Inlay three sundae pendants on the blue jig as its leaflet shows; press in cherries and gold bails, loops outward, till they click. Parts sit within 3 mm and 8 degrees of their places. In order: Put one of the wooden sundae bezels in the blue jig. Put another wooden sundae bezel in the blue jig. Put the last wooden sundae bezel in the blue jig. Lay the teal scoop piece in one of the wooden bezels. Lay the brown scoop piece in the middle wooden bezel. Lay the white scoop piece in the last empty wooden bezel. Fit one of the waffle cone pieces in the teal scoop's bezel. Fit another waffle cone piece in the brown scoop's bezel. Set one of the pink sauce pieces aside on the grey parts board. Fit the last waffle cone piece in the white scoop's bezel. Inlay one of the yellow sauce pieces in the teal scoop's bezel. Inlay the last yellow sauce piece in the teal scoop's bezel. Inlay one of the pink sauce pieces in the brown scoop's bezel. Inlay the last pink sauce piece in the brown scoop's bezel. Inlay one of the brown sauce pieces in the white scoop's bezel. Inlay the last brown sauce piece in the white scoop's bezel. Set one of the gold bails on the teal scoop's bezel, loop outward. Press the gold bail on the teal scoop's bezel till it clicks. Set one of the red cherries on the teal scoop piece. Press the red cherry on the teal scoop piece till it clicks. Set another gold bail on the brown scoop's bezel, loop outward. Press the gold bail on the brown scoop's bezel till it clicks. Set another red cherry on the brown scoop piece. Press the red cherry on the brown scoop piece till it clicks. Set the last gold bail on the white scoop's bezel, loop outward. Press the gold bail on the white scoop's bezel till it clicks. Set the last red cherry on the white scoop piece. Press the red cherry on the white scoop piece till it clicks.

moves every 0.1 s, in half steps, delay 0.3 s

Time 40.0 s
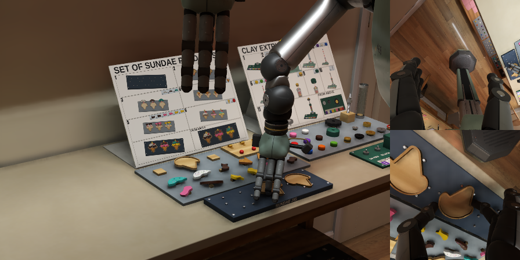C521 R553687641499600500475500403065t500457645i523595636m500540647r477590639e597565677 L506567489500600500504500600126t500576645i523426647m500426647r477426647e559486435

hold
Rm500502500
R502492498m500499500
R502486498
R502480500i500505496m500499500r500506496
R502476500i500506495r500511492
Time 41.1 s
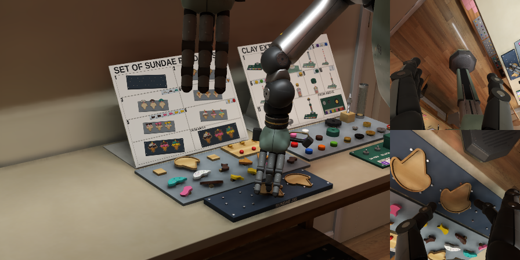C521 R553682641499600500475500403074t500453645i523597634m500545647r477596635e598562678 L506567489500600500504500600126t500576645i523426647m500426647r477426647e559486435

Ri500504496
R502496498r500502498
R502492498i500503497r500502498
R500488500t500501500m500498500r500503497
R493486505t500502500i500500501m500496500r500502498
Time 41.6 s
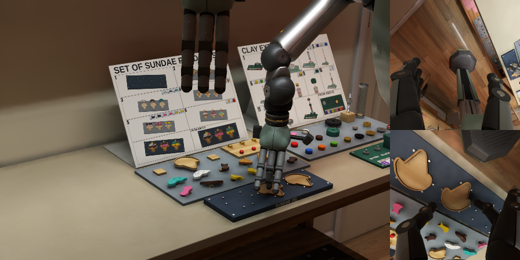C521 R553681641499600500475500403074t500453645i523600631m500545647r477599632e599561678 L506567489500600500504500600126t500576645i523426647m500426647r477426647e559486435

R480486512500502500500i500497503r500501499
R460490527500504500500t500501500i500499500m500499500r500504496
R440496541500504500500i500501499r500504496
R418498557502506500500i500504496m500501500r500504496
R408500565502508500500i500504496
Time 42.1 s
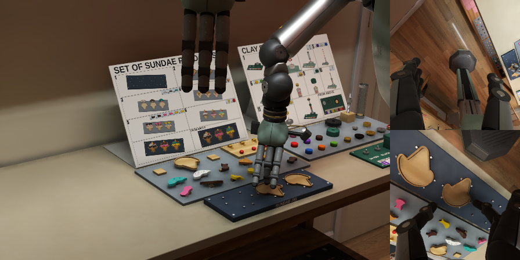C521 R550678643499600500474500403070t500455645i523600631m500542647r477598633e598560678 L506567489500600500504500600126t500576645i523426647m500426647r477426647e559486435

R402498568500508500500e447542487
R398498570500508500500i500503498r500507494e438542482
R400496568502508500500i500502498
R406498565502508500500i500503497r500504496
R413500560502506500500
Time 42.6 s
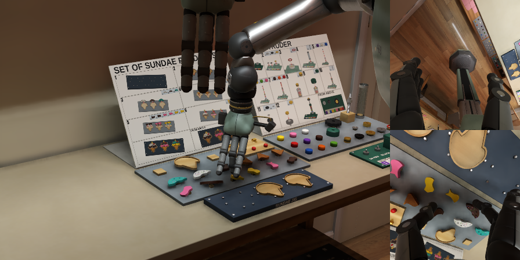C521 R529678658500600500469500405071t500454645i523599632m500543647r477598633e590568676 L506567489500600500504500600126t500576645i523426647m500426647r477426647e559486435

R424500554502506502500
R448506537502504502500
R472512523r500502498
R490514510
R499510504r500502498
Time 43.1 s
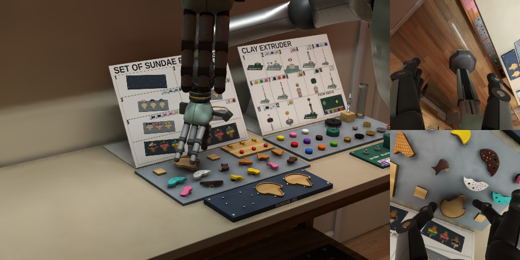C521 R502678676500600499462499407071t500454645i523603629m500543647r477599632e568579667 L505567489500600500504500600126t500576645i523426647m500426647r477426647e559486434

hold
R502500498500502500500r500505496
hold
hold
R502510502
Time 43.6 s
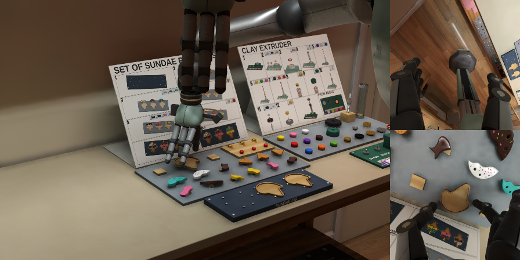C521 R499681678500600500462500408071t500454645i523603629m500543647r477597634e565581665 L506567489500600500504500600126t500576645i523426647m500426647r477426647e559486434

R501522504r500502498
R500524502
R500516498
R502510498r500502498
R502504498r500503497
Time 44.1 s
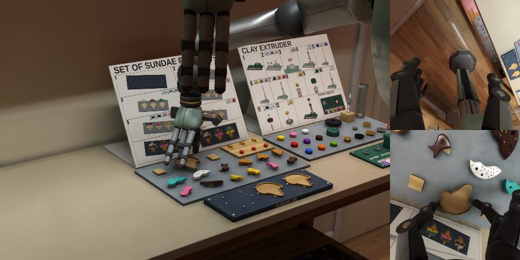C521 R499685679501600500461500408071t500454645i523603629m500543647r477601631e564583663 L506567489500600500504500600126t500576645i523426647m500426647r477426647e559486434

hold
hold
Rt500502500m500498500r500502498
R502498498t500505500m500495500
hold
Rt500505500m500495500
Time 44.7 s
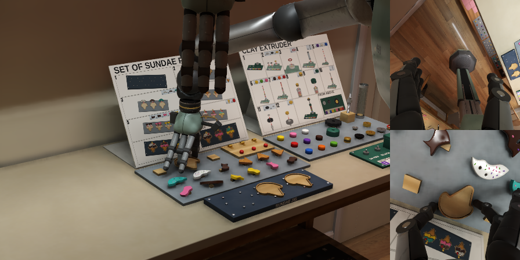C521 R499687679501600500461500408071t500455645i523603629m500543647r477601631e563583662 L506567489500600500504500600126t500576645i523426647m500426647r477426647e559486434

Rt500501500m500499500
Rt500502500i500498502m500496500r500501499
Ri500496504
Ri500494505r500499500
Ri500496503
hold
Ri500498501r500502498
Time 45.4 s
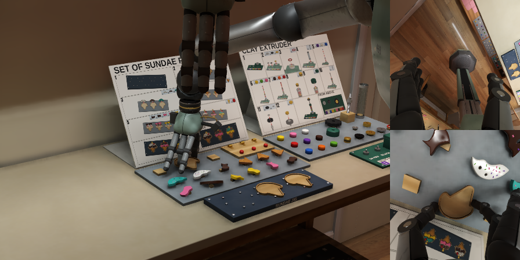C521 R499687679501600500461500408063t500458645i523601631m500539647r477599633e563583662 L506567489500600500504500600126t500576645i523426647m500426647r477426647e559486434

hold
R504492497
R504486497
R502480498
R502474500
R502472500
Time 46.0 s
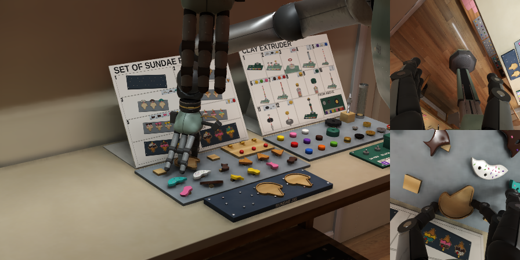C521 R499686678501600500461500408063t500458645i523595635m500539647r477594637e564583663 L506567489500600500504500600126t500576645i523426647m500426647r477426647e559486434

R502476498
R502486498
R504492497
hold
hold
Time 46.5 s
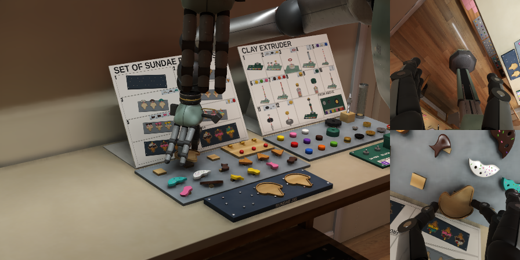C521 R499681679500600500461500408063t500458645i523595635m500539647r477594637e565581664 L506567489500600500504500600126t500576645i523426647m500426647r477426647e559486434

R502492500
R504486497
R508482488
R516484475502498502500
R530488452500496502500
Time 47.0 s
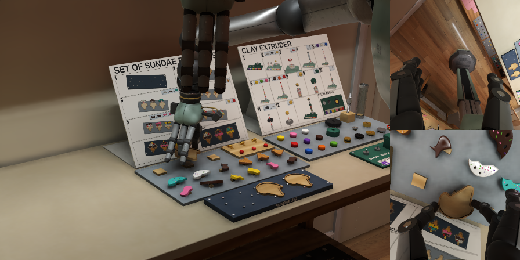C521 R499680679500600500461500408063t500458645i523595635m500539647r477594637e565580665 L506567489500600500504500600126t500576645i523426647m500426647r477426647e559486434

R545494431500494500500
R556498411500494500500
R565498395500492500500
R568498391498492500500
R566498391498492500500e522488510
